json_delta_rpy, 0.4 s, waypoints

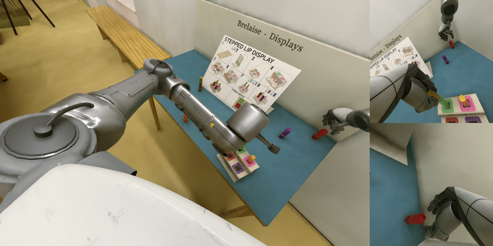R 768 -391 101, 12 -35 -93, 95 32 0, 38, tips 14 24 134, 25 77 135, 6 78 135, -11 78 131. L 481 -53 167, 2 -2 -100, -97 26 -3, 11, tips 16 -36 134, 24 -63 136, 6 -62 135, -12 -57 131. Base. Camera 121 33 648, 51 28 -81, 48 -88 0

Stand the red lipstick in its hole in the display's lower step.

{"right": {"position": {"x": 0.1, "y": 1.9, "z": -1.1}, "rotation": {"roll": 0.0, "pitch": 0.0, "yaw": 0.1}, "thumb": {"thumb_x": 0.2, "thumb_y": -0.5, "thumb_z": 0.2}, "index": {"index_x": 0.0, "index_y": -0.5, "index_z": -0.1}, "ring": {"ring_x": 0.0, "ring_y": -0.9, "ring_z": 0.0}}, "left": {"position": {"x": 0.7, "y": 0.7, "z": -0.1}, "grip": 0.00, "thumb": {"thumb_x": 0.0, "thumb_y": -16.1, "thumb_z": -5.1}, "index": {"index_x": -2.1, "index_y": 15.3, "index_z": -6.0}, "middle": {"middle_x": 0.0, "middle_y": 2.7, "middle_z": -1.1}}}
